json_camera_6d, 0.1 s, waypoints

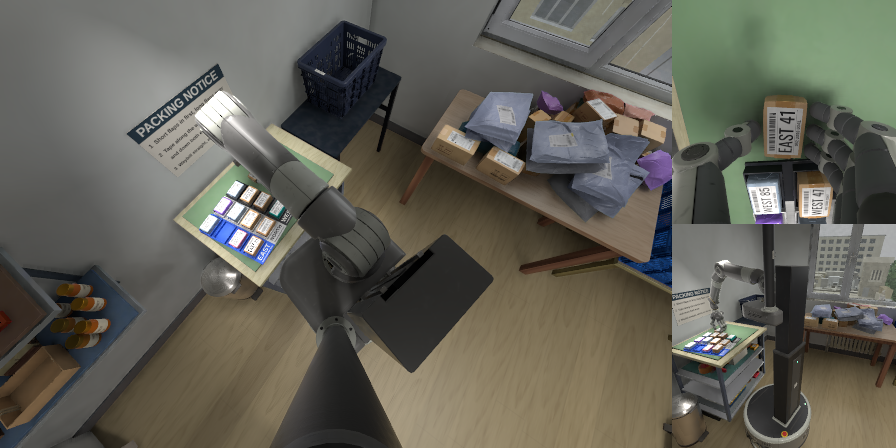R -395 -258 1106, 0 36 93, 84 50 -20, 58, tips 0 -42 176, 30 40 178, 0 39 178, -30 40 178. Base. Camera 984, 0 -36 -93
{"arm": {"position": [-0.395, -0.258, 1.106], "rotation": [0.540, -0.786, 0.299, 0.842, 0.504, -0.195], "gripper": 0.058, "thumb": [0.000, -0.042, 0.176], "index": [0.030, 0.040, 0.178], "middle": [0.000, 0.039, 0.178], "ring": [-0.030, 0.040, 0.178]}, "base": [0.000, 0.000, 0.000]}

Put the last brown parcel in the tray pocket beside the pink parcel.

{"arm": {"position": [-0.395, -0.258, 1.105], "rotation": [0.533, -0.789, 0.306, 0.846, 0.498, -0.192], "gripper": 0.051, "thumb": [0.000, -0.037, 0.176], "index": [0.030, 0.035, 0.178], "middle": [0.000, 0.034, 0.178], "ring": [-0.030, 0.035, 0.178]}, "base": [0.000, 0.000, 0.000]}
